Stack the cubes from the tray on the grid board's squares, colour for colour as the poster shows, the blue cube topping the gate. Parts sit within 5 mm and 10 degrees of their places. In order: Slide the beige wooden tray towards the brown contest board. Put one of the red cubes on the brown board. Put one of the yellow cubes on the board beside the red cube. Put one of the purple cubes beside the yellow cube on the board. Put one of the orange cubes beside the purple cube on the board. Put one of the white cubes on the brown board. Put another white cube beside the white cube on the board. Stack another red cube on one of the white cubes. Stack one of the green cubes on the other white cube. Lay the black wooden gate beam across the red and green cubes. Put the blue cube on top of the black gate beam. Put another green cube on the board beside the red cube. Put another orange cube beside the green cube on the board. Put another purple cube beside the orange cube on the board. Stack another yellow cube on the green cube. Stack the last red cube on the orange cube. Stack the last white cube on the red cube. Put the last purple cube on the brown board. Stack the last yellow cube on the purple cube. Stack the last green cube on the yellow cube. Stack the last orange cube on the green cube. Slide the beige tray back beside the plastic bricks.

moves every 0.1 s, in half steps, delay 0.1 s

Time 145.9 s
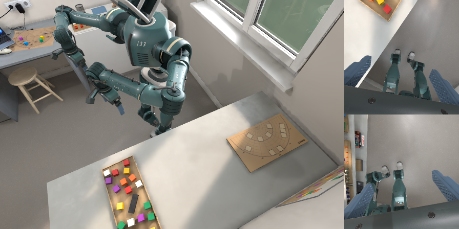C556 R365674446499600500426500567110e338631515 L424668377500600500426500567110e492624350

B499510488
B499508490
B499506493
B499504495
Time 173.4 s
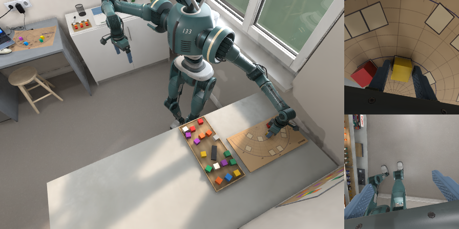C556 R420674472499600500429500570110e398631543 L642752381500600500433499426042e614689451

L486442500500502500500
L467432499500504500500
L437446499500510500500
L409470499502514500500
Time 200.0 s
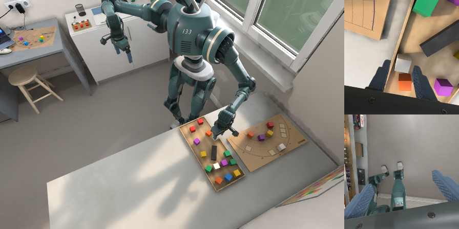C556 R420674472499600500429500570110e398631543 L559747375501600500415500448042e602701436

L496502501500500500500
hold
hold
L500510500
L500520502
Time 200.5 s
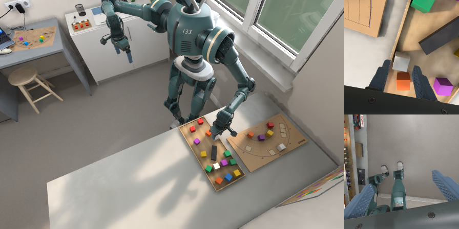C556 R420674472499600500429500570110e398631543 L558747375501600500415500448042e602701436

L500528502
L502532500
L500528500
L500518500
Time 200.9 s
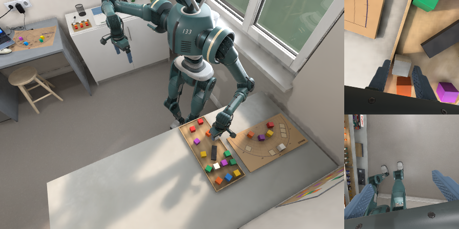C556 R420674472499600500429500570110e398631543 L558753375501600500415501448042e601702437

hold
hold
L500500500500500500479
hold
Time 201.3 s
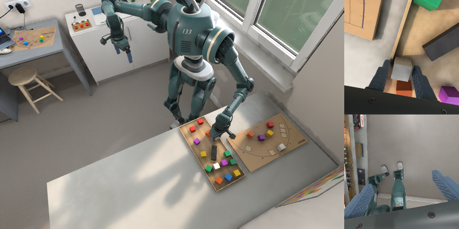C556 R420674472499600500429500570110e398631543 L558755375501600500415501448042e601702437

hold
hold
hold
hold
L500484500
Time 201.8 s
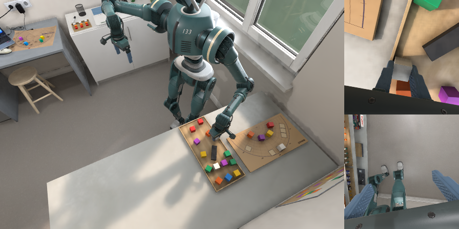C556 R420674472499600500429500570110e398631543 L558755375501600500415501448029e601702437

L506468499
L535462491500502500500
L566466480
L587474475500504500500
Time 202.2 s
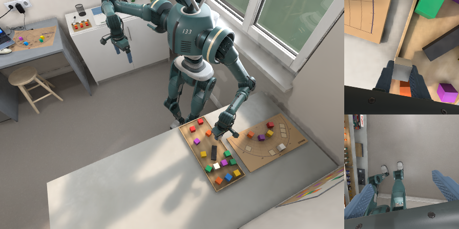C556 R420674472500600500429500570110e398631543 L565748373500600500414500448029e604699437

L597482472
L599490471500504500500
L599492469
L601494471500504498500
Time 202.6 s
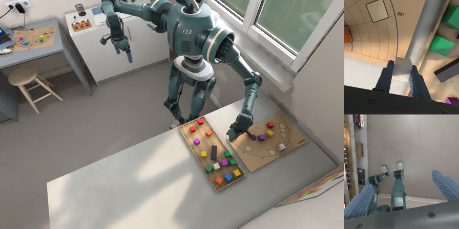C556 R420674472500600500429500570110e398631543 L583745368500600500413500451029e610695438

L599496471500504498500
L599496471500504498500
L599498471
L601500469500504500500
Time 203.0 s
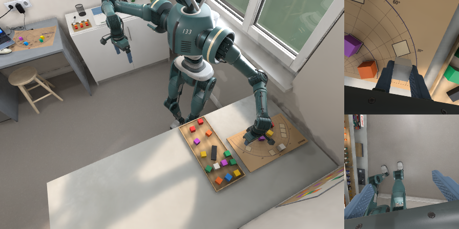C556 R420674472500600500429500570110e398631543 L607744361500600500411500453029e615688436

L601504471500504500500
L597506472500504498500
L589510475
L579516476500502498500
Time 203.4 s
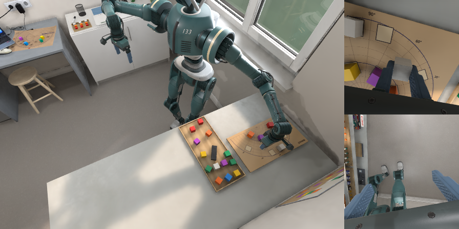C556 R420674472500600500429500570110e398631543 L628745355499600500410499456029e617684429

L566524480498502498500
L544530485
L525534492500502498500
L512528496
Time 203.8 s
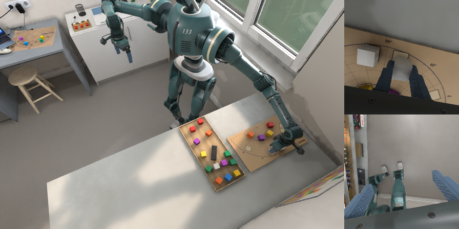C556 R420674472500600500429500570110e398631543 L637750352499600499410499457029e616682423

L504520499
L500510500
L498504500
hold
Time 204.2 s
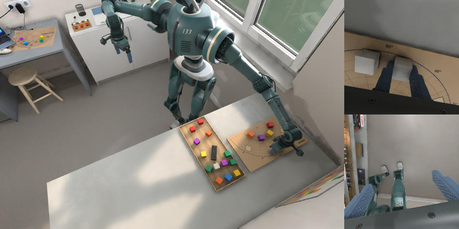C556 R420674472499600500429500570110e398631543 L638754351500600500409500457029e615683421

hold
L500502500500500500513
hold
hold
hold
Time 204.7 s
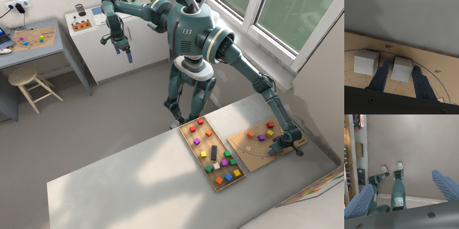C556 R420674472499600500429500570110e398631543 L638754351500600500409500457042e615683421

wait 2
L500480500
L496458503e516482512
L483438507
L461432512
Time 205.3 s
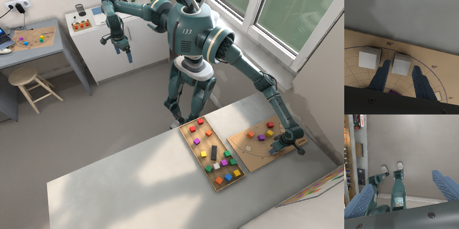C556 R420674472499600500429500570110e398631543 L637746352500600499409500458042e617681424

L433448522
L410470532500502502500
L398486535
L394494538
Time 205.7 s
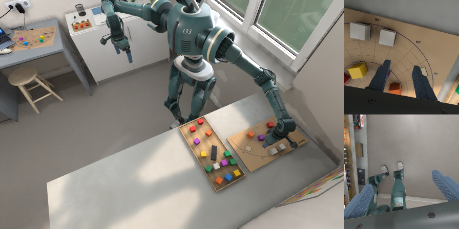C556 R420674472499600500429500570110e398631543 L620738358500600499409500459042e618683434

L394498536502502500500
L394500536
L392502536500502502500e490518516
L392504536e489518510
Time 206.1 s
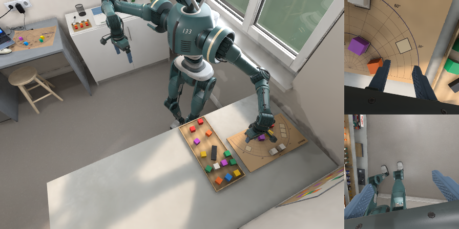C556 R420674472499600500429500570110e398631543 L598738366501600499409501460042e616687439

L394504538
L394504536500502502500
L394506536
L394506534502502502500
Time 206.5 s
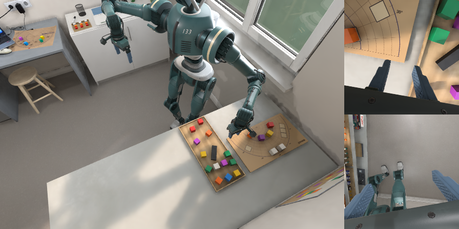C556 R420674472499600500429500570110e398631543 L575739374501600499408501460042e612692439

L396506534
L396508536500502500500
L396508536
L396508536500502502500e459528468
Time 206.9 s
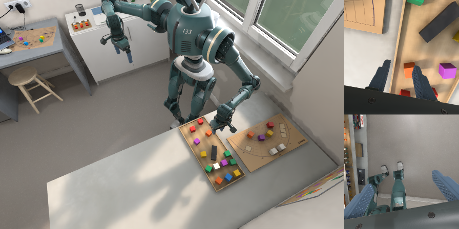C556 R420674472499600500429500570110e398631543 L553740381502600499408501461042e604699434

L396512536e465516453
L398514535500502502500e457518454
L405518530
L417520528500502502500
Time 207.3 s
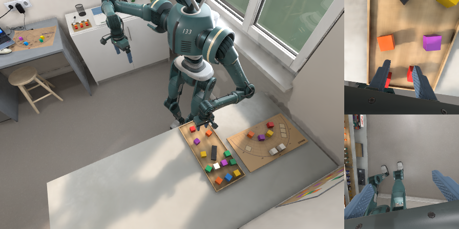C556 R420674472499600500429500570110e398631543 L531744388501600499407501462042e594704425

L444520520
L467520511
L486512504
L496504501
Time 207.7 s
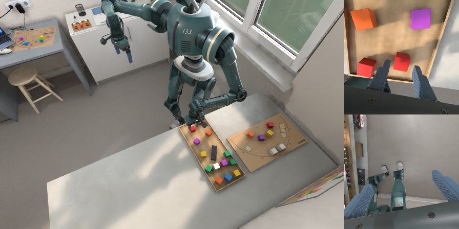C556 R420674472499600500429500570110e398631543 L523747391501600499407501463042e588707425

L500500500
hold
L500502500
L500510500500498500500
L500518502500496498500
L502528502
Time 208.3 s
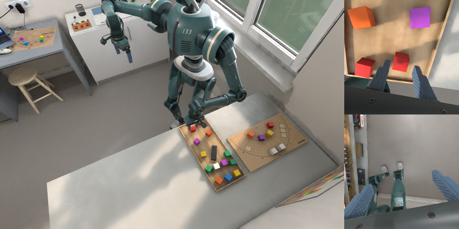C556 R420674472500600500429500570110e398631543 L523748391500600499407500462042e588707425

L502534500
L500528500
L498516500
L500508500
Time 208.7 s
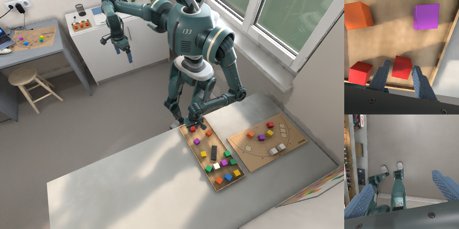C556 R420674472499600500429500570110e398631543 L523755391501600499408501461042e588708427

L500502500
hold
L500498500500500502479
L500500500
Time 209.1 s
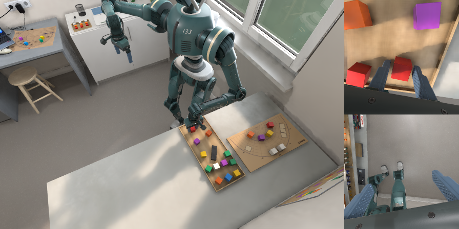C556 R420674472499600500429500570110e398631543 L523755391501600499408501461042e588708427

hold
hold
hold
hold
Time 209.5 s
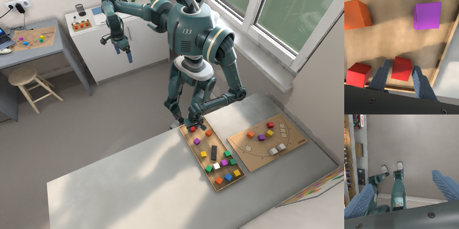C556 R420674472499600500429500570110e398631543 L523755391501600500408500461039e588708427

hold
hold
hold
hold
L502484500
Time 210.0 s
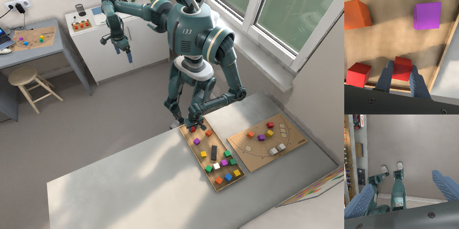C556 R420674472499600500429500570110e398631543 L523755391501600500408500461029e588708427

L512468496
L537458490
L564456484
L586460477500498498500
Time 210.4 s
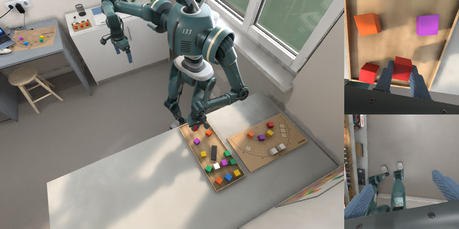C556 R420674472500600500429500570110e398631543 L531747389500600499408500461029e594704427

L597470475
L601478475
L601482473
L603486473500498500500
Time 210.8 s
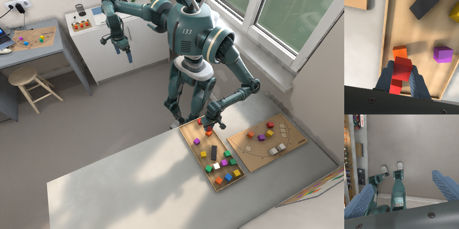C556 R420674472500600500429500570110e398631543 L549742385501600499408500461029e605697431

L603490473
L603490475
L603492475
L603494475
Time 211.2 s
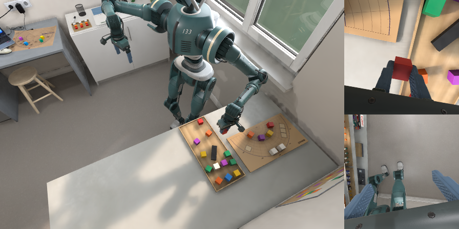C556 R420674472500600500429500570110e398631543 L574739378500600500408500460029e616687441

L603494473500498498500
L603496473
L603496473
L603496473
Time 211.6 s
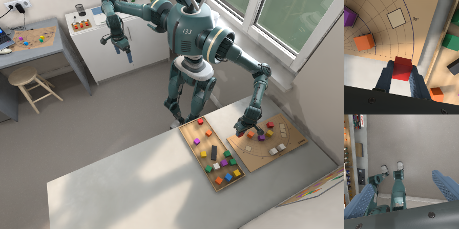C556 R420674472500600500429500570110e398631543 L596738373500600500409500459029e620682444

L603498473e498504498
L603500473500498500500e495508491
L601500475
L603500475
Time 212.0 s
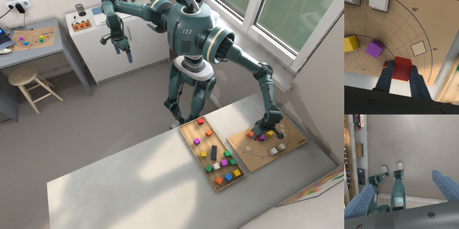C556 R420674472500600500429500570110e398631543 L615737368499600500409499459029e620682443

L603504475
L601506473500498498500
L595510474
L584514478
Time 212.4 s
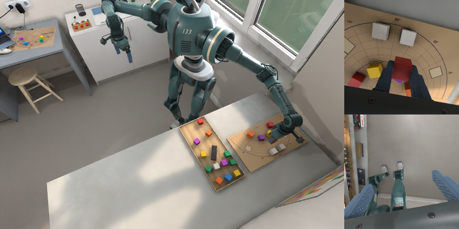C556 R420674472500600500429500570110e398631543 L639739361499600500409499458029e621678434

L572518481
L553524486
L533530491
L518528495
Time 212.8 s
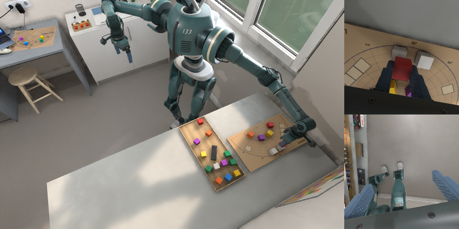C556 R420674472500600500429500570110e398631543 L651744358499600500409499458029e620677426

L506520497
hold
L498504500
hold
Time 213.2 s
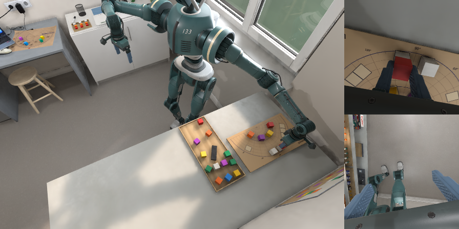C556 R420674472500600500429500570110e398631543 L651746358499600500409499458029e620677425

hold
L500502500500500500513
hold
hold
hold
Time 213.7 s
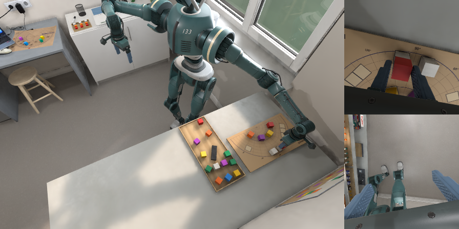C556 R420674472499600500429500570110e398631543 L651747358499600499409499458042e619677425

hold
hold
L500484500
L498464500
L486440498
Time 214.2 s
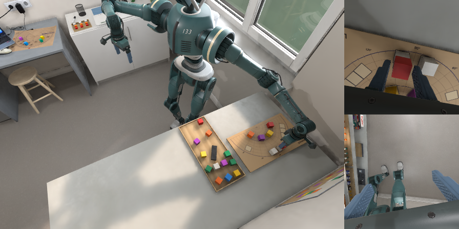C556 R420674472499600500429500570110e398631543 L651743358499600499409499458042e620676426

L471432492500502500500
L443446482500504500500
L416472476502506500496
L403494472502508500500e495506493
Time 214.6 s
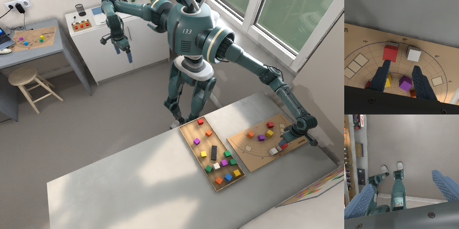C556 R420674472499600500429500570110e398631543 L640732355500600500408500461038e622675428

L401504470500510500500e494506485
L401512470500510502500
L401516472500508502500
L403520472500508502500
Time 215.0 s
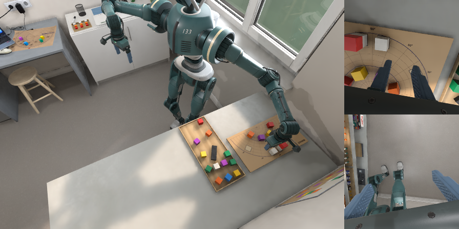C556 R420674472499600500429500570110e398631543 L619734349501600500406501467038e620677424

L403520472498508502500
L403522472498508500500
L403524472500510500500e477504457
L405524472500510502500e475502451
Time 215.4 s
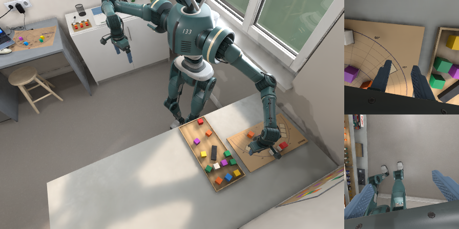C556 R420674472499600500429500570110e398631543 L600738344501600500404501472038e616679419

L407524473500508502500e471506454
L416526476500506502500
L430526478500506500500
L452524487
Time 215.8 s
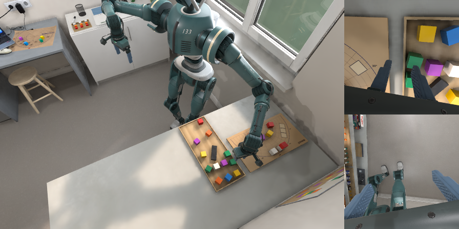C556 R420674472499600500429500570110e398631543 L580744338501600500402501478038e608681406

L473518492498502502500
L488510498498502502500
hold
hold
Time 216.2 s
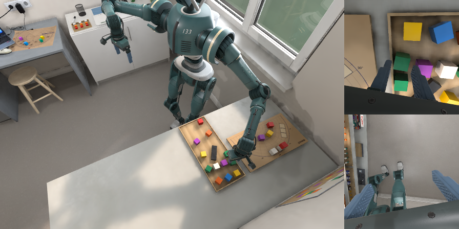C556 R420674472499600500429500570110e398631543 L576747337500600500402500479038e606682405

L500500500
L500502500
L500510498500494500500
L500518498500490500500
L500528500500492500500
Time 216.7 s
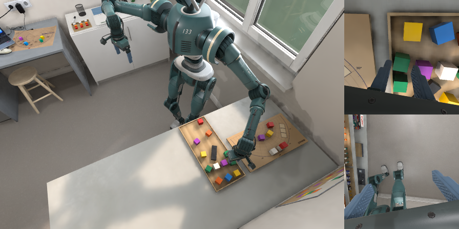C556 R420674472499600500429500570110e398631543 L576748336500600500403500476038e606683405

L502532500
L500528500
L500516500
L500508500
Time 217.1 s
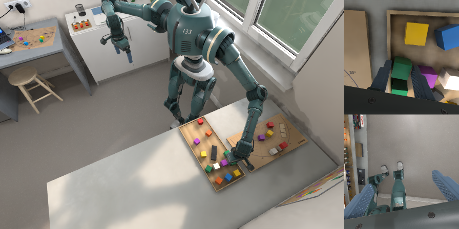C556 R420674472499600500429500570110e398631543 L576754336500600500403500474038e604685405

hold
hold
L500498500500500500483
hold
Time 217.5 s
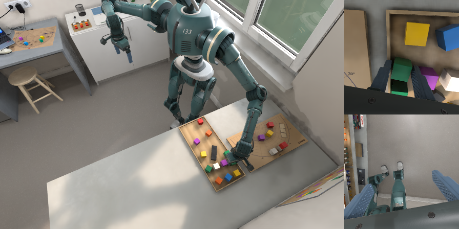C556 R420674472499600500429500570110e398631543 L576755336500600500403500474036e603686405

hold
hold
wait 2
L502484500500500500490
L506468501
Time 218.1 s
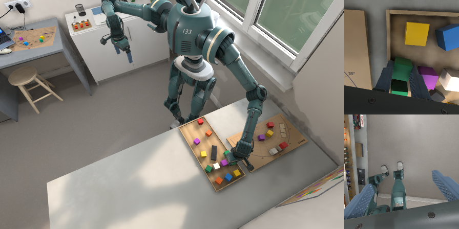C556 R420674472499600500429500570110e398631543 L576754336500600500403500474029e604685405

L534458509500496500500
L565460517502494500500
L586466522502494500500
L595474524500492500500
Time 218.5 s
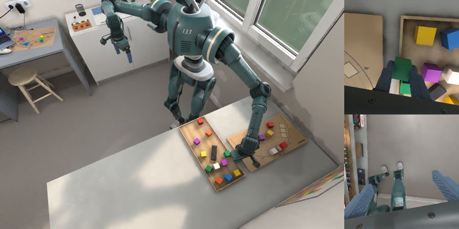C556 R420674472500600500429500570110e398631543 L586746339500600500404500471029e611680410

L599482526500492500500
L603486525500492498500
L603488525500492498500
L601490526500490500500
